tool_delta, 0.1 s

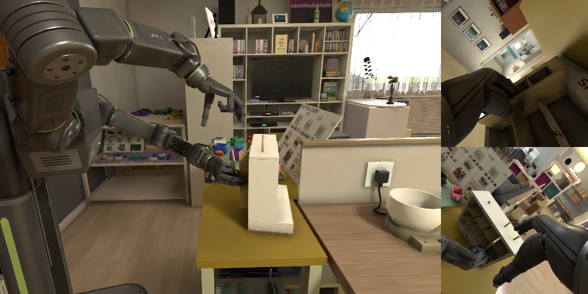R 3 118 672, 8 100 0, 98 -8 20, 81, tips 13 -11 103, 20 89 104, 5 90 105, -8 34 56, -18 32 50. L 60 295 691, 95 12 -28, 27 7 96, 6, tips 13 -30 105, 20 -48 105, 5 -49 106, -8 -36 48, -18 -34 44. Base. Camera 1200, -1 27 96, 100 2 0

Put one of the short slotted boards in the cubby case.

R500500500t500500500i500500500m500500500r500500500l500500500 L500500500500500500504t500502500i500497500m500497500r500500501l500500501 B500500500
